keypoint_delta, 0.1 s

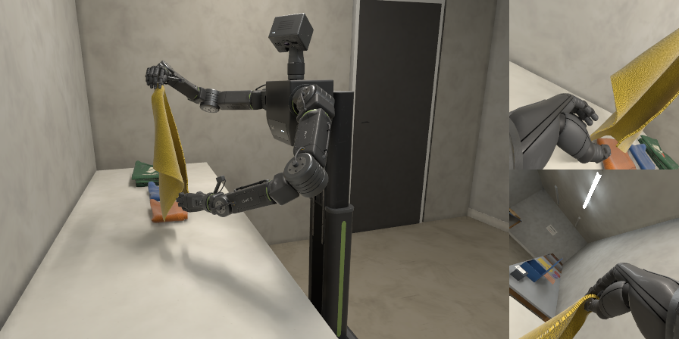R -341 10 1284, 0 70 -71, 14 -70 -70, 0, tips 12 33 104, 18 44 106, 3 41 106, -11 38 102, -23 40 92. L -234 384 1193, -28 14 95, 96 0 28, 41, tips 13 -13 105, 18 -66 105, 3 -66 105, -10 -67 102, -23 -68 92. Base. Camera 1372, 0 24 97, 100 2 0

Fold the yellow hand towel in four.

R500500500t507540473i496475486m502486491r500501500l500500500 L508503518487500499481500488t500500500i500500500m500500500r500501500l499501500
